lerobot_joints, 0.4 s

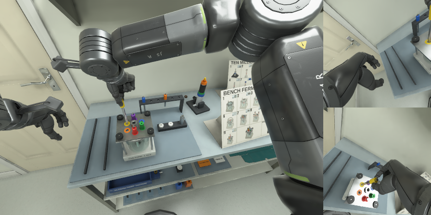R joints 125 7 -107 95 -93 79 -83, 468 45 1108, -3 0 -100, 98 -18 -3, 6, tips 15 31 124, 16 58 126, 7 45 63, -10 43 56, -22 42 51. L joints 132 64 -122 131 70 -70 74, 415 254 1056, 0 0 -100, -100 -8 0, 40, tips 15 -19 124, 24 -74 126, 6 -74 125, -10 -40 66, -21 -39 59. Torso joints 308. Base. Head -13 41. Camera 88 -16 1405, 71 -16 -68, -22 -98 1
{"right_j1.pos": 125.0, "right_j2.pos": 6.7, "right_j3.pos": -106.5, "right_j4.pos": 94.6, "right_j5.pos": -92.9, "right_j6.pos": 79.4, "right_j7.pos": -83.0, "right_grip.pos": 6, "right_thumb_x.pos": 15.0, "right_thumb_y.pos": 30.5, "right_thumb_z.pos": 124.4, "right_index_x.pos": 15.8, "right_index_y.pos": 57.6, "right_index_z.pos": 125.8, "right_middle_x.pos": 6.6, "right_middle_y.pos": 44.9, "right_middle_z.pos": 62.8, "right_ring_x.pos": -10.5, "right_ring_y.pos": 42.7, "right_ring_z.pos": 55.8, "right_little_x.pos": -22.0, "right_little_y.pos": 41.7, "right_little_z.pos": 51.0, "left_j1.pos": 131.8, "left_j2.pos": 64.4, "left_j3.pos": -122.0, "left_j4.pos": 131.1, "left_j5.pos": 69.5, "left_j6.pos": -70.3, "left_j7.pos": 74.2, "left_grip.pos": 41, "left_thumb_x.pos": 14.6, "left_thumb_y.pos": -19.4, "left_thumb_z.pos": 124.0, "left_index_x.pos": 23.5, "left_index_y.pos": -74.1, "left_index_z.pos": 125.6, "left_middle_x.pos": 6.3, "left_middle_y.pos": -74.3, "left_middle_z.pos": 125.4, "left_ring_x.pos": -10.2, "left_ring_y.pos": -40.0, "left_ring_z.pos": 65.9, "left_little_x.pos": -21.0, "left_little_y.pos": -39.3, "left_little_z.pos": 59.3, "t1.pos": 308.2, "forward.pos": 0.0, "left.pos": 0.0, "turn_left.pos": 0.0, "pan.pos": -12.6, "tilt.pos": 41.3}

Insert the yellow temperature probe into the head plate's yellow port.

{"right_j1.pos": 123.2, "right_j2.pos": 6.3, "right_j3.pos": -108.0, "right_j4.pos": 95.9, "right_j5.pos": -95.2, "right_j6.pos": 78.1, "right_j7.pos": -80.6, "right_grip.pos": 0, "right_thumb_x.pos": 16.9, "right_thumb_y.pos": 45.2, "right_thumb_z.pos": 120.3, "right_index_x.pos": 17.7, "right_index_y.pos": 43.2, "right_index_z.pos": 120.6, "right_middle_x.pos": 6.6, "right_middle_y.pos": 44.8, "right_middle_z.pos": 62.6, "right_ring_x.pos": -10.7, "right_ring_y.pos": 43.1, "right_ring_z.pos": 55.6, "right_little_x.pos": -21.4, "right_little_y.pos": 41.1, "right_little_z.pos": 51.1, "left_j1.pos": 131.8, "left_j2.pos": 64.4, "left_j3.pos": -122.0, "left_j4.pos": 131.1, "left_j5.pos": 69.5, "left_j6.pos": -70.3, "left_j7.pos": 74.2, "left_grip.pos": 41, "left_thumb_x.pos": 14.7, "left_thumb_y.pos": -19.1, "left_thumb_z.pos": 124.0, "left_index_x.pos": 23.5, "left_index_y.pos": -74.1, "left_index_z.pos": 125.6, "left_middle_x.pos": 6.3, "left_middle_y.pos": -74.3, "left_middle_z.pos": 125.3, "left_ring_x.pos": -10.3, "left_ring_y.pos": -40.4, "left_ring_z.pos": 65.5, "left_little_x.pos": -20.7, "left_little_y.pos": -39.4, "left_little_z.pos": 59.2, "t1.pos": 308.2, "forward.pos": 0.0, "left.pos": 0.0, "turn_left.pos": 0.0, "pan.pos": -12.5, "tilt.pos": 41.3}
